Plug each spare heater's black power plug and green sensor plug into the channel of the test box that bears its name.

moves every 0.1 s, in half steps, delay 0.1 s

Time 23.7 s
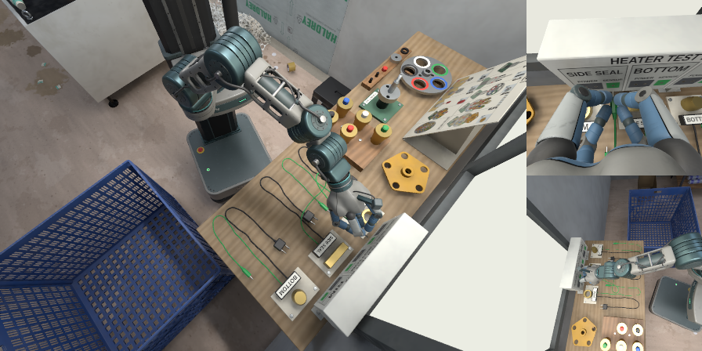C567 R562672283547570446414550491018t500483656i512500654m500519657r481500657e479597358

hold
hold
hold
R505498493
R510498487502498500500
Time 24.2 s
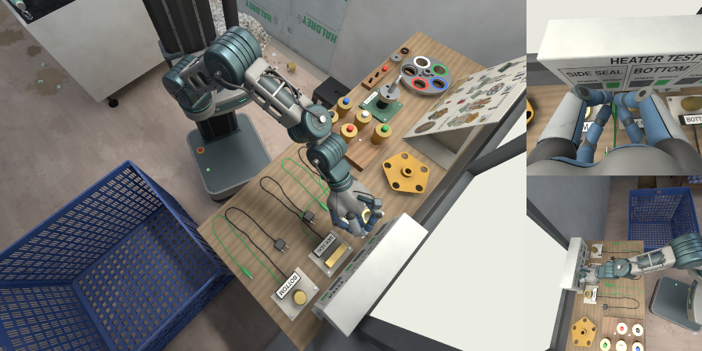C567 R562672283547570446414550491018t500483656i512500654m500519657r481500657e479597358

R512500486
R509500491
R505498495
hold
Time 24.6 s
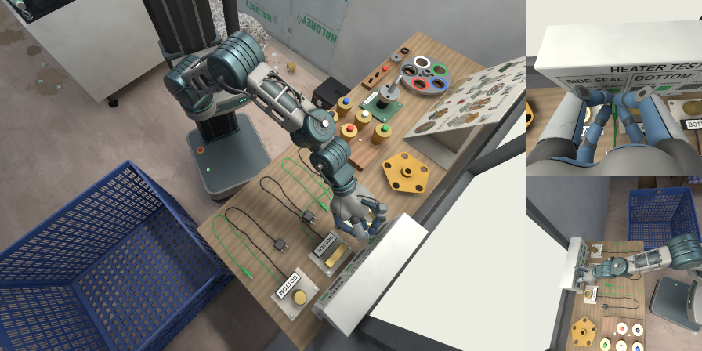C567 R564672281547571447414550490018t500483656i512500654m500519657r481500657e481598356

hold
R500500500
hold
hold
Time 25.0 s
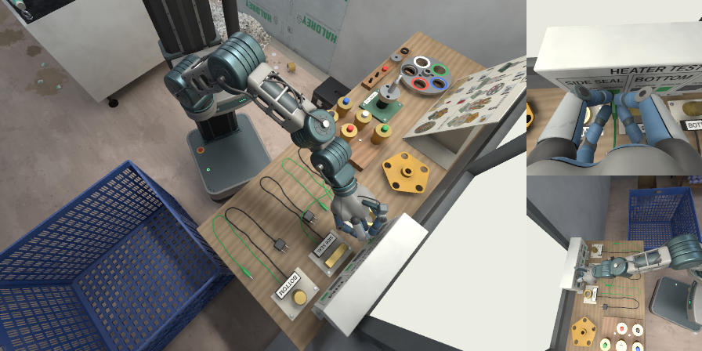C567 R564672281547571447414550490018t500483656i512500654m500519657r481500657e481598356

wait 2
R502500498t500502499i497500499m500491496r509500496
R504498498i496500498m500490495r510500495
R505498495
Rt500501499
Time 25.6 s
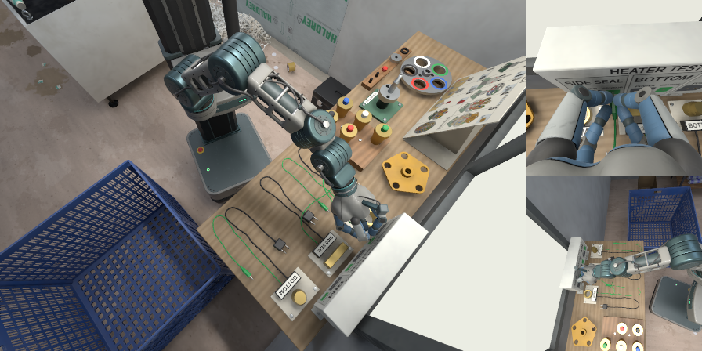C567 R564672281547571447414550490016t500484655i510500654m500519657r481500657e481599356

R503500496m500490496
hold
hold
Rr510500496
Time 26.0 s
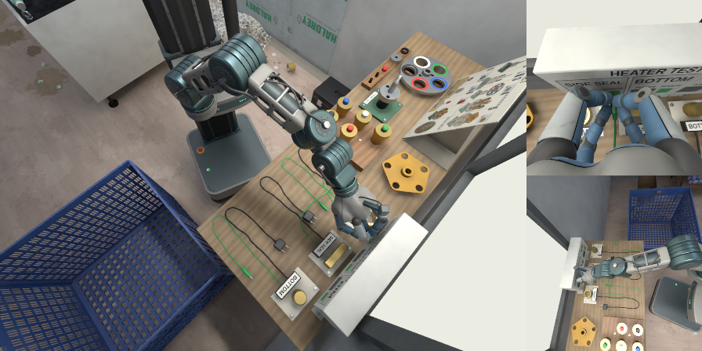C567 R565672280547571448414550490015t500485654i509500653m500519657r481500657e482599356

hold
hold
hold
hold
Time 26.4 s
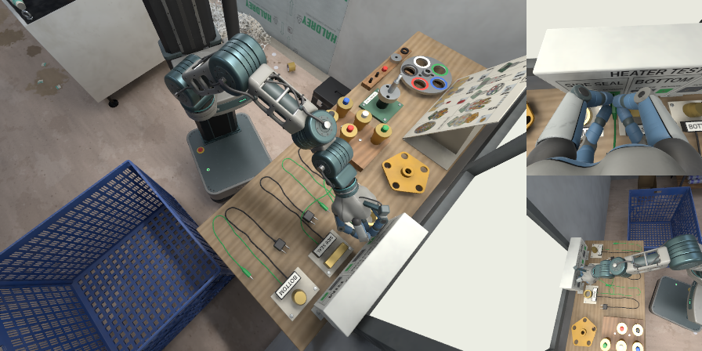C567 R565672280547571448414550490015t500485654i509500653m500519657r481500657e482599356

R504500498t500502500i498500499m500488495r512500495
Rt500503499i496500498m500487494r513500494
Rm500486493r513500493
Rr513500493
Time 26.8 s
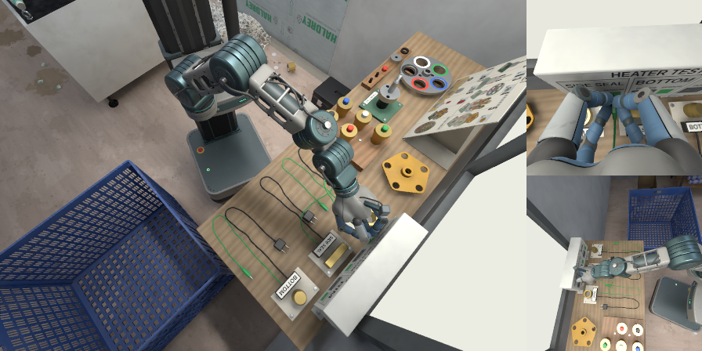C567 R565672280547571448414550490014t500486654i508500652m500519657r482500657e482599356

Rt500496502i505500503m500495498r505500498
Rt500495502i507500503m500497499r503500499
hold
Rt500502499i498500499m500490496r509500496
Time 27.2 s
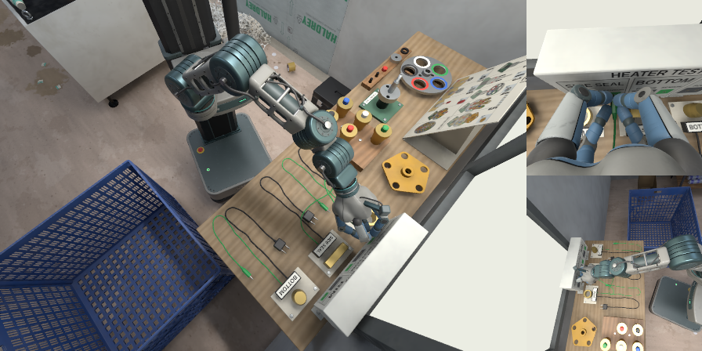C567 R565672280547571447414550490018t500482656i512500654m500520657r481500657e482599356

Rt500502499i498500499m500492496r508500496
R500500498498500498500t500498500i504500501m500498498r502500498
R500500498496500497500t500492502i513500503m500505500r495500500
Rt500490502i515500503m500507500r492500500
Rm500507501r492500501
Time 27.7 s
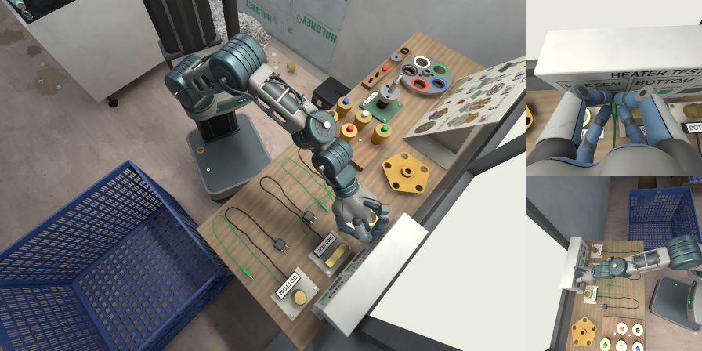C567 R565672280548570446415551490022t500480656i516500655m500521657r480500657e482599356

Rt500494502m500504501r495500501
R502500500t500494502r498500500
R502500500t500494502i503500501
Rt500493503r501500500
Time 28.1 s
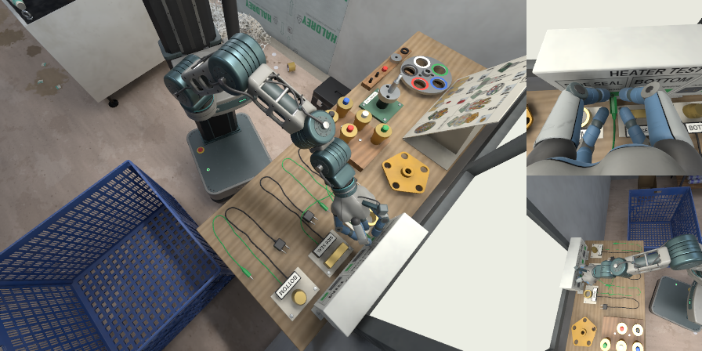C567 R565672280548569446415551489031t500477656i525500657m500527658r473500658e481599356

Ri503500501
Rt500493502
Rt500492502
Ri502500501
R504498500498500498500t500492503
R504498501495500495500t500490503i504500501m500501500r498500500
R502500502489498489500t500489503
